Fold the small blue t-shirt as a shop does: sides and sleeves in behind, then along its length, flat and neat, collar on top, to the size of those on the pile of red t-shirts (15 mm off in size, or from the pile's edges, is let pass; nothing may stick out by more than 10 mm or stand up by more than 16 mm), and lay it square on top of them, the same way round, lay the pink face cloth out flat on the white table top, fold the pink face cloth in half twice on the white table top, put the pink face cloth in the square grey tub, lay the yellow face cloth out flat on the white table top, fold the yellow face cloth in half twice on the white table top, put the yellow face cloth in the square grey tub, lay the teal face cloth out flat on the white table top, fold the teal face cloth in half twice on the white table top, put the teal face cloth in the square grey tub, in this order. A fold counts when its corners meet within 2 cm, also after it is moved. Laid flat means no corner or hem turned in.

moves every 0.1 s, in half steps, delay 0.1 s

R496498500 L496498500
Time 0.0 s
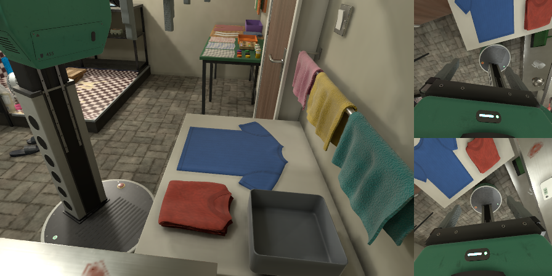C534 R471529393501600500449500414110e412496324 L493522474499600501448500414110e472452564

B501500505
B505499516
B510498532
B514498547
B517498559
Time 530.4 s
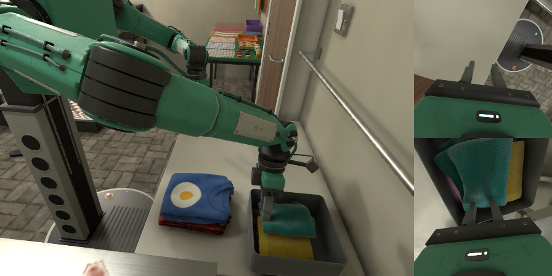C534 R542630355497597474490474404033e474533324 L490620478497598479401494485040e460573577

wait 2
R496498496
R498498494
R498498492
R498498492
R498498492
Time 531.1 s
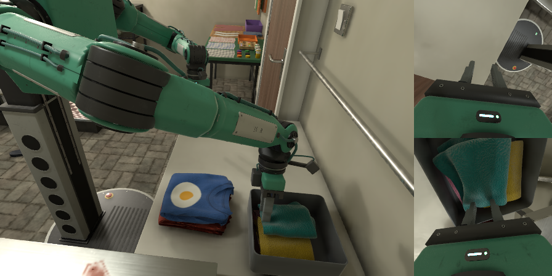C534 R542630354497597474490474404033e474533323 L490620478497598479401494485040e460573577

R498498492
R498498492
R498496492
R498496494
R498498496
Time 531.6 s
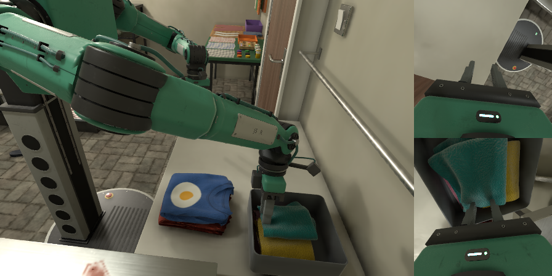C534 R542630352497597474490474404033e473533322 L490620478497598479401494485040e460573577

hold
R498498498
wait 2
R498488500
R498476500e504484504
R500464500504500500500
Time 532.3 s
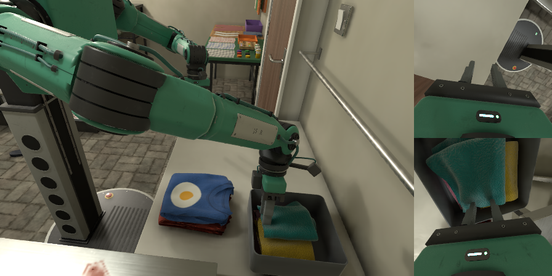C534 R542629351497597474490474404033e473533322 L490620478497598479401494485040e460573577

R502456500508500500500
R504452502516502499500
R510452506522502497500
R514456509524500497500
R519460511522500497507
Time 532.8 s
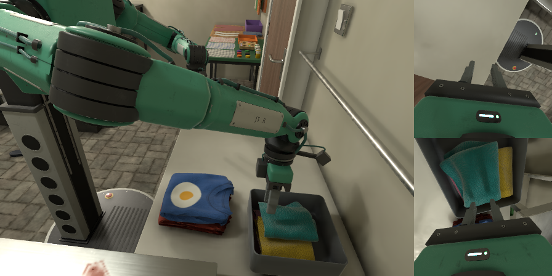C534 R543618352498599484489484402033e470528317 L490620478497598479401494485040e460573577

R519466511520500499500
R516474509516500499500
R508484506
hold
hold
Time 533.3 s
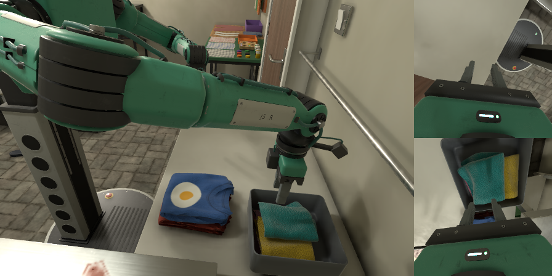C534 R548611354499600500490500401040e468528315 L490620478497598479401494485040e460573577

hold
R498500504500506500500
R498502508500512500507
R496502510500518500500e506496510
R497500512500522498512
R497500514500524498500
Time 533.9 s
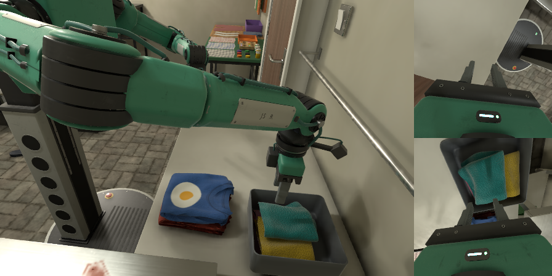C534 R548611355499600500482500402047e468527316 L490620478497598479401494485040e460573577

R497502514500526500507
R497502516500530500500
R497502516500532500506
R497502518500532500500
R497502518500532500506
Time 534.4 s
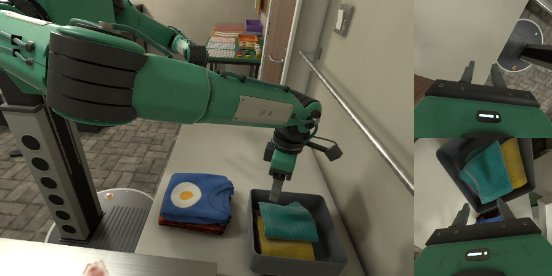C534 R548612359500600500458500409065e470527317 L490620478497598479401494485040e460573577

R497502520500534500500e511500514
R497504518500534500507e511496516
R497504518500532500500
R497502518500532500505
R497498516500530500500
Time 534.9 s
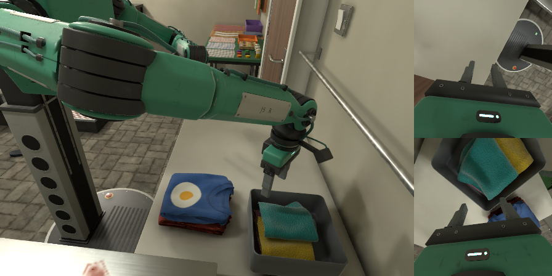C534 R547614364499600500432499426078e472527320 L490620478497598479401494485040e460573577

R497502514500528500500
R497502514500524498500
R497502512500522498507
R496500510500520500500
R498500508500516500500
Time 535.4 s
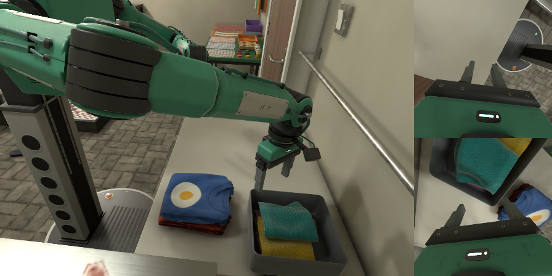C534 R547614368500600500418500443090e473527321 L490620478497598479401494485040e460573577

R498500504500508500500
hold
hold
hold
R496498498500494498500
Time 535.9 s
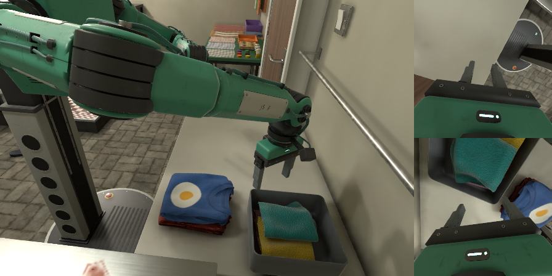C534 R547614369500600500413500451090e473528322 L490620478497598479401494485040e460573577

R496498494498488496494
R494498490498482496500
R493498488496478496496
R491498488496476494500e498492496
R491500488496474492495
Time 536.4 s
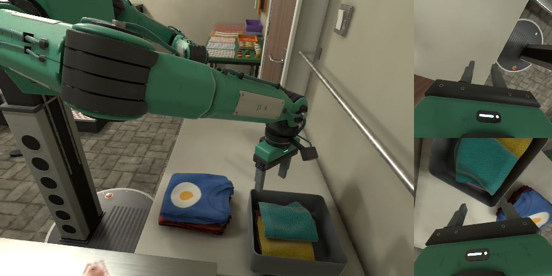C534 R546615367503600498421501439080e472527320 L490620478497598479401494485040e460573577

R491498486496472492500
R491500484496470492495
R491500482496468492500
R489500482496466492495
R489498484496466492500
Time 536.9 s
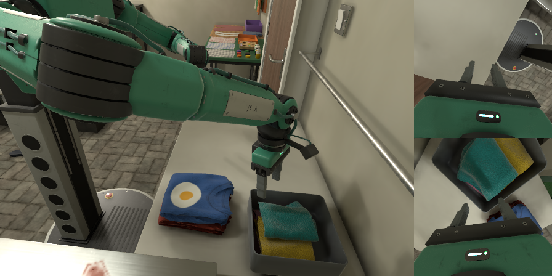C534 R544615364510599496438503422070e468526316 L490620478497598479401494485040e460573577

R489500484496466492495
R491500484494468492500e487496487
R489500484494470492496e489496488
R491498486496470492500e487498487
R491500486496472494500e485498487
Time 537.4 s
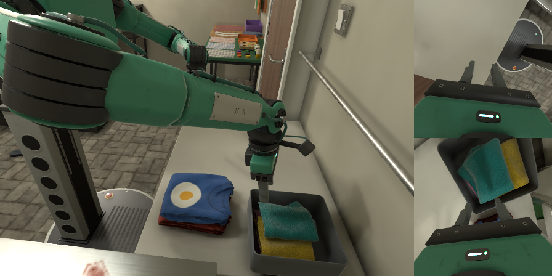C534 R542615360519598495467502406056e464525311 L490620478497598479401494485040e460572577

R491500488498474494500 Le504500500
R493498488498478494494
R496496490498482494500
R492502492496484496500
hold
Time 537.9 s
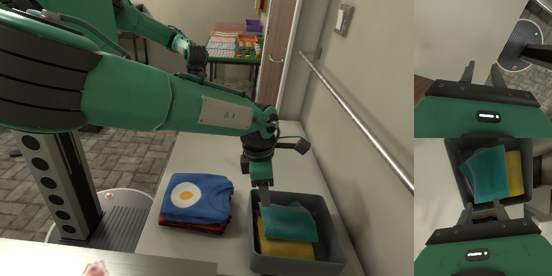C534 R541616357525597497487500401050e460523307 L490620478497598479401494485040e460572577

hold
hold
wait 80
R500498502502504502500
R504498504502510502500
R506498508502516502500
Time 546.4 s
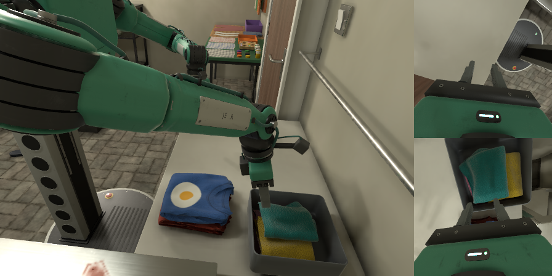C534 R541616356525597497488500401050e459524307 L490620478497598479401494485040e460572577

R506498508502520502507
R506498510504522504500
R508498510504522504500
R508498510504524504500
R508500510502528504507
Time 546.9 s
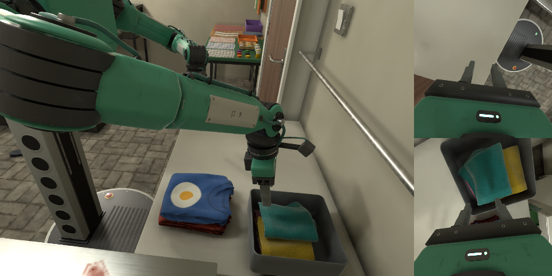C534 R543616358522598496471502404057e462525310 L490620478497598479401494485040e460572577

R508500510504530506500
R508500510504530506500
R508500508504532506500
R508500510504532504508
R508500508504532504500e519506521
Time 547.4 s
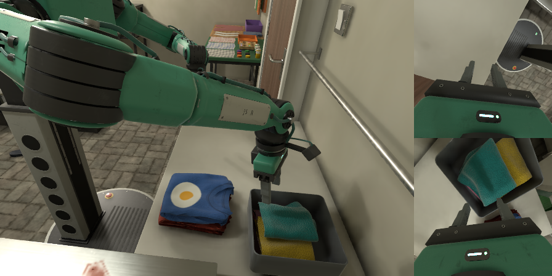C534 R546616361515599494446503416064e467526314 L490620478497598479401494485040e460572577

R506500508504534506505e519504523
R506500508506534506500e519508521
R506502506506534506504e515512519
R506502506504534506500
R502504504504534506500
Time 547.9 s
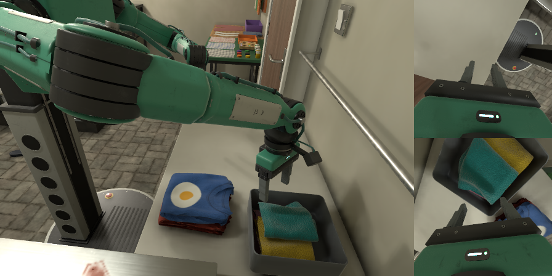C534 R548617363509600495423504436081e470527319 L490620478497598479401494485040e460572577

R502502504504534506500
R500502502504532504500
R500502504504532504500
R500502502504530504509e509504512
R500504500504530504500
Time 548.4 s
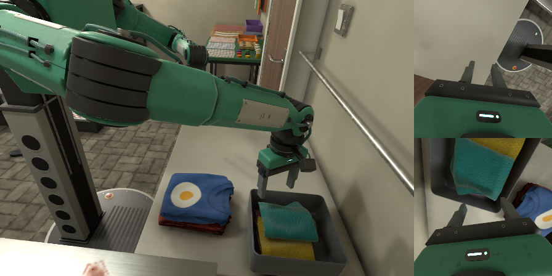C534 R549618364503600497408502460081e472530321 L490620478497598479401494485040e460572577

R498504500502528504500
R498506500502526502500
R496510500500524500500
R496512500500522500500
R498512500500520500500
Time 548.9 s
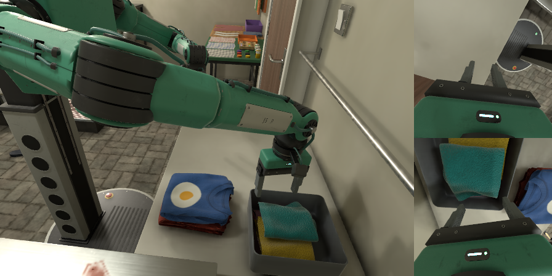C534 R550620364500600500401500487090e473531322 L490620478497598479401494485040e460572577

R498508500500518500500
R498506500500514498500
R498502500500508498500
R498500498
hold
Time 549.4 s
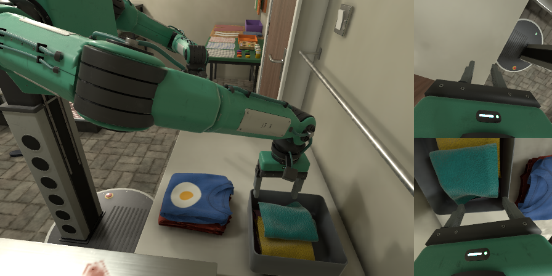C534 R550623364500600500400500501090e473532323 L490620478497598479401494485040e460572577

hold
hold
R498502500
R500506498
R500512498
R500514498e509508512
